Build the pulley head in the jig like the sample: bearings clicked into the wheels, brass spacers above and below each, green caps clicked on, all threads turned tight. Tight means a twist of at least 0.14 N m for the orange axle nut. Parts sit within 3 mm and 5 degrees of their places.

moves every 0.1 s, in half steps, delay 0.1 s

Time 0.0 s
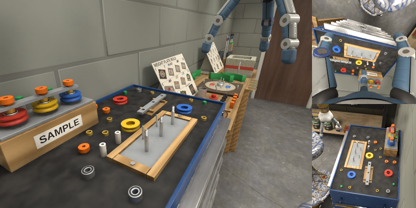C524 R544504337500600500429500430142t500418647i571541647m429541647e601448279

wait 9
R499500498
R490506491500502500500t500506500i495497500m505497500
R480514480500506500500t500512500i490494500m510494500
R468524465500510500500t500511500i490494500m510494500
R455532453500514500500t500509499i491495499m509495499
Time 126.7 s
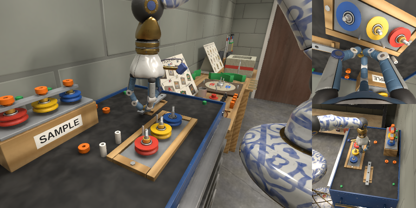C524 R496547365499600500432499426010t500484646i504502646m485510646e571453379

R566484511499536498500
R544496509499522498500
R527502505499514498500
R512504504
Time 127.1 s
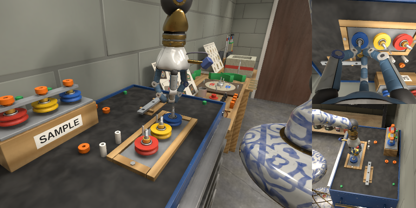C524 R511543368499600500415499447010t500484646i504502646m485510646e585445371

R504504500
R500504500499500498500m502497499
R500502500
hold
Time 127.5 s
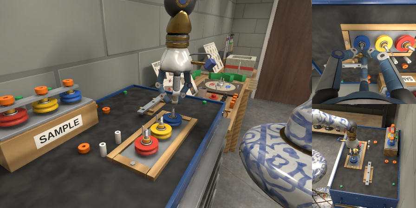C524 R512544368500600500414500450010t500484646i504502646m485509646e585445370

hold
R501500497
R500502496
R500504496
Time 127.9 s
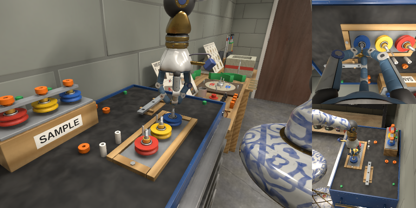C524 R513544368500600500414500450010t500484646i504502645m485509646e585445370

R501506497
R502510499
R500514500
R500518500
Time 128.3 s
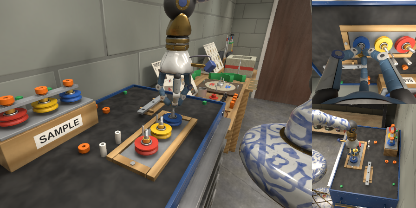C524 R513546367501600500414500450010t500484646i504502645m485509646e585445371

R500520500
R500522500
R500522500
R500520500
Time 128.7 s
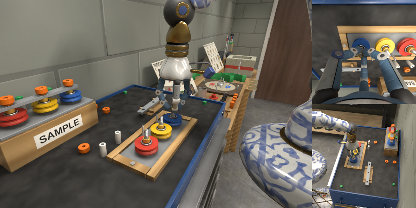C524 R513550367500600500414500450010t500484646i504502645m485509646e583446372

R500516500
R500512500
hold
R500502500
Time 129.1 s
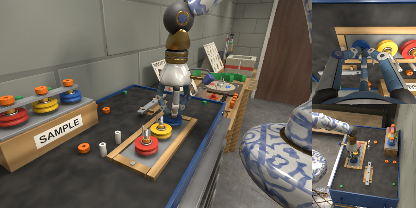C524 R513554367501600500414500450010t500484646i504502645m485509646e581447374

hold
hold
R500500500500498500500i500500499m502499500
R500500500500494500500t500501500i500500501m501500500
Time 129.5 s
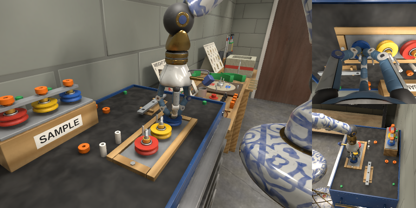C524 R513554367501600500414500450010t500484646i504502645m485509646e581447374

Rt500499500i501501500m499500500
Rt500498500i502501500m498501500
Rt500497500m497501500
R500496500t500497500i503502500
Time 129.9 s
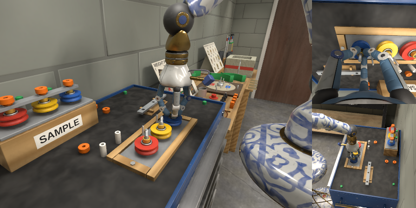C524 R513554367501600500415500447013t500482647i505503645m483510646e581448374

R500484500500502500500t500494500i510506501m495503500
R498470501501504502500t500497500i513508501m496502500
R490452495t500498500m498501500
R477442489500496500500i507504501m501499500
